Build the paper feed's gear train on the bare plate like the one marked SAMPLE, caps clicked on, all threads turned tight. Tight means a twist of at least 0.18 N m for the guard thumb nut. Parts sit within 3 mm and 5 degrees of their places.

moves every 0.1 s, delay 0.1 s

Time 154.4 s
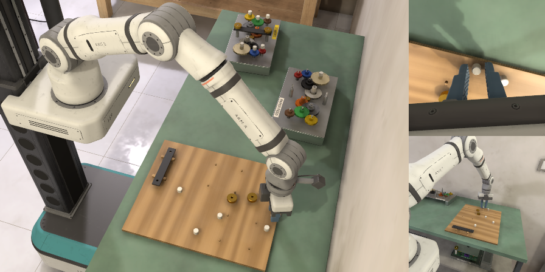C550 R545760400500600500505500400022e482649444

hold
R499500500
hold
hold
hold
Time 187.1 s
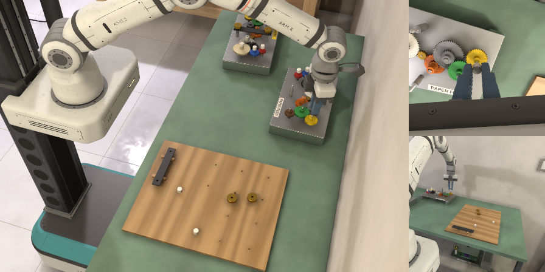C550 R579739472500600500504500400012e494644483

hold
R498505500
R498510500
R498510500
R499508500
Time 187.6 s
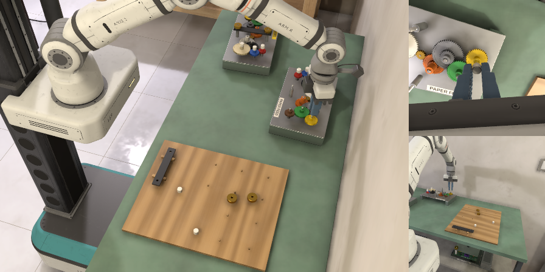C550 R578740472500600500505500400012e494644483

R500507500
R500506500
R500504500
hold
hold
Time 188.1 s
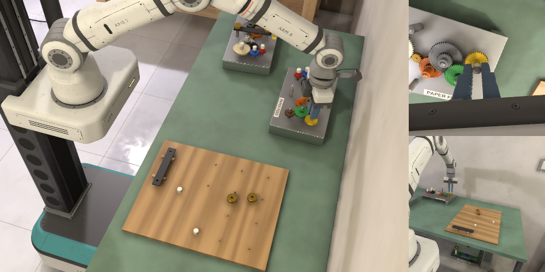C550 R578744472500600500505500400012e495645483

R500500500500500500510
R500500500500500500506
hold
hold
R500496500
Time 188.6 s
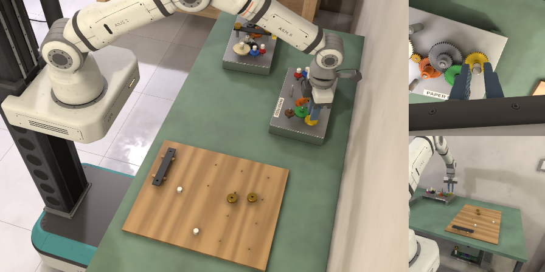C550 R578744472500600500505500400018e495645483

R499491500
R499489500
hold
R501498500
R501500500500500500482
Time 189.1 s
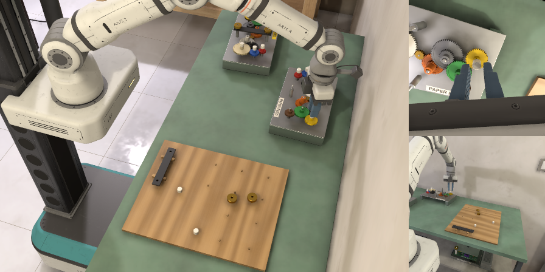C550 R578741472500600500505500400018e494644483

hold
hold
hold
hold
hold
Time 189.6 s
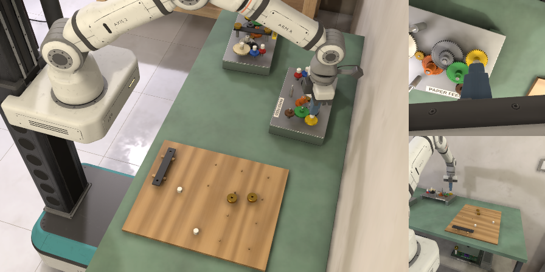C550 R578741472500600500505500400000e494644483

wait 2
R499503500
R499508500
R500511500
R500512500
R501516500
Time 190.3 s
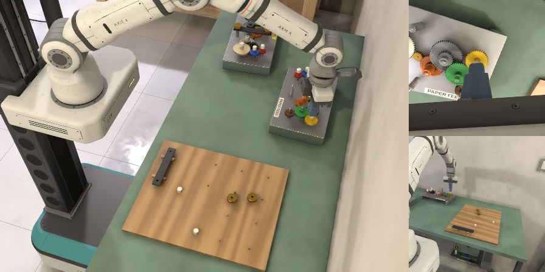C550 R578742472501600500505500400000e494645483

R501520500
R501521500
hold
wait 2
R501509500
R501499500500500501519
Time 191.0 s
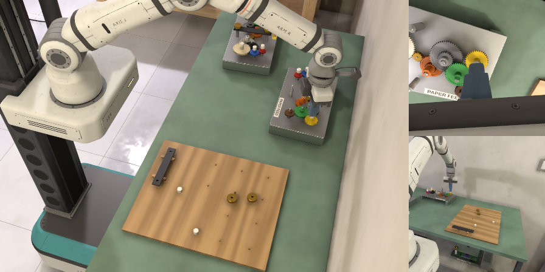C550 R578743472501600500505500400000e495645483

R500497500
R500497500
hold
hold
hold
